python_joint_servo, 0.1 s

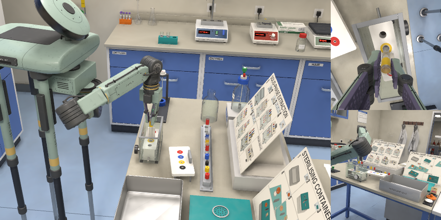R joints 76 111 -56 124 127 -104 150, 535 -30 187, 0 0 -100, -100 1 0, 15. Torso joints 612. Base. Camera 992 -1361 1026, -25 84 -49, 95 30 3
arm.servo_j([1.324, 1.936, -0.974, 2.164, 2.221, -1.809, 2.617])
arm.gripper.move(0.015)
torso.move(0.612)
base.move(0.000, 0.000, 0.000)

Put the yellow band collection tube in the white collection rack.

arm.servo_j([1.330, 1.918, -0.994, 2.192, 2.199, -1.792, 2.621])
arm.gripper.move(0.008)
